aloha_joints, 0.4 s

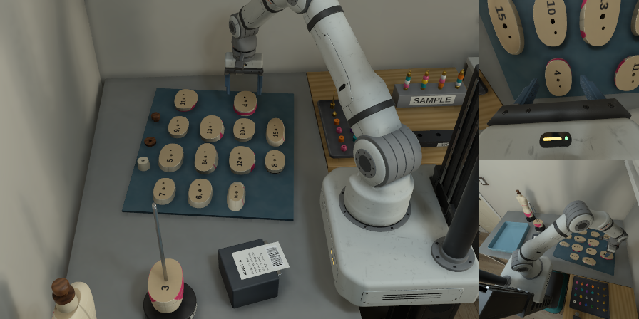R joints 62 48 88 1 46 32, 341 -532 82, 0 3 -100, 99 -10 0, 84. Torso joints 538. Base. Camera 404 871 1153, -2 -72 -70, -100 4 0
[1.090, 0.844, 1.530, 0.022, 0.797, 0.565, 0.76, 0.538, 0.000, 0.000, 0.000]

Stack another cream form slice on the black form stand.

[1.106, 0.905, 1.488, 0.000, 0.753, 0.565, 0.76, 0.538, 0.000, 0.000, 0.000]
